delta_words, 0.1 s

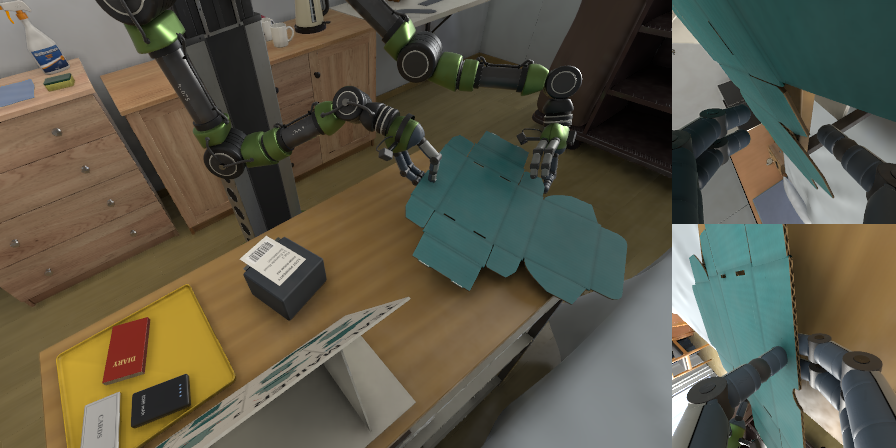R 171 502 612, 52 79 -33, -66 61 43, 0, tips 0 -5 143, 12 9 146, -12 9 146. L 455 563 649, -40 47 -79, 53 82 21, 56, tips 0 37 145, 12 -36 147, -12 -36 147. Base. Camera 1430, -6 72 69, 100 8 0

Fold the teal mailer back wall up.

R left 3 down 11 away 2 tipaway 5 tipleft 6 open 1t500525484i500476487m500476487 L left 26 down 2 near 47 tipnear 2 cw 2 tipright 3 close 1t500500500i500500501m500500501 B500500500
